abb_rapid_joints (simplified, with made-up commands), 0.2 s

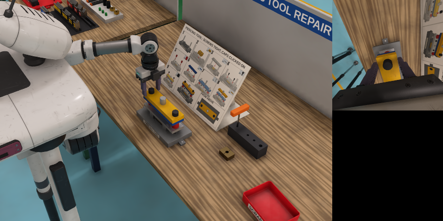R joints -85 98 84 112 80 92 62, 641 215 134, 0 0 -100, 100 1 0, 56. Torso joints 661. Base. Camera -26 -871 1140, 42 62 -66, 82 -57 -1
MoveAbsJ [-84.9,98.1,83.9,112.1,80.4,92.4,61.8], v10, fine, tool0;
g_MoveTo 56.0;
Set_torso [660.7];
Set_base [0.0,0.0,0.0];

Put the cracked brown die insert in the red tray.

MoveAbsJ [-84.9,98.2,83.7,112.1,80.2,92.5,61.8], v10, fine, tool0;
